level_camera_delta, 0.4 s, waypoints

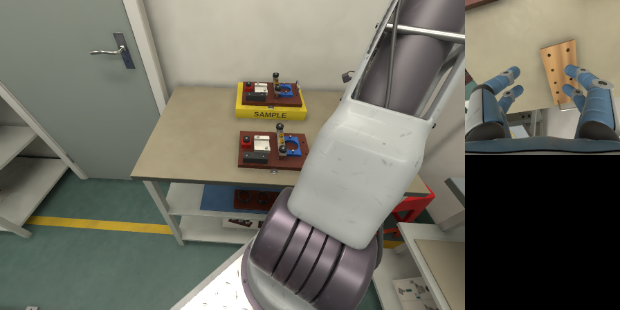R 436 425 586, 1 100 0, 26 0 97, 71, tips 18 -43 147, 18 43 147, -18 43 147, -18 -43 146. Base. Camera 543, 0 74 67, 100 0 0

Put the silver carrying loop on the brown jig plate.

R655512541501477501501t500500500i500500500m500500500r500500500 B500500500
